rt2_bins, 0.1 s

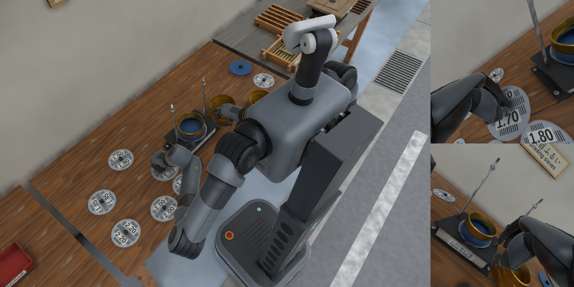R 413 -45 160, 38 6 -92, 90 20 39, 22, tips 17 27 124, 25 66 125, 6 66 124, -14 66 121. L 416 275 105, 0 -1 -100, -95 -31 0, 8, tips 17 -35 123, 25 -59 125, 6 -61 125, -13 -54 121. Base. Camera -253 583 1274, 43 -38 -82, -66 -75 0

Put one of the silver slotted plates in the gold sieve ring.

0 126 110 126 128 128 119 197 128 128 128 128 128 128 128 128 128 128 128 128 126 112 135 128 128 124 255 128 128 128 128 128 128 128 128 128 128 128 128 128 128 128
